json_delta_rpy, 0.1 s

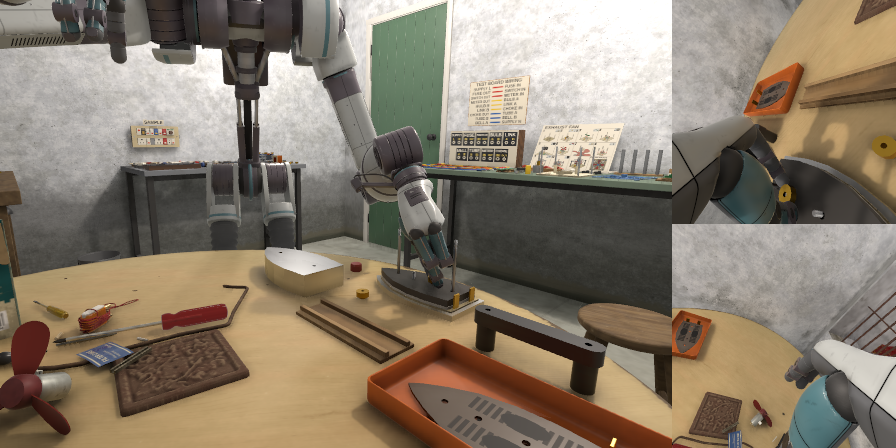R 612 -212 423, 0 0 -100, 100 0 0, 119, tips 21 -14 152, 30 130 154, 6 130 155. L 621 292 54, 6 32 -95, -98 21 0, 9, tips 21 -37 153, 23 -79 155, 9 -54 93. Base. Camera 1236 -54 291, -95 25 -21, 25 97 0

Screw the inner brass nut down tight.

{"left": {"position": {"x": -0.1, "y": 0.2, "z": -0.4}, "rotation": {"roll": 0.0, "pitch": 0.0, "yaw": 0.7}, "grip": 0.00, "index": {"index_x": -0.3, "index_y": 1.0, "index_z": -0.7}}}
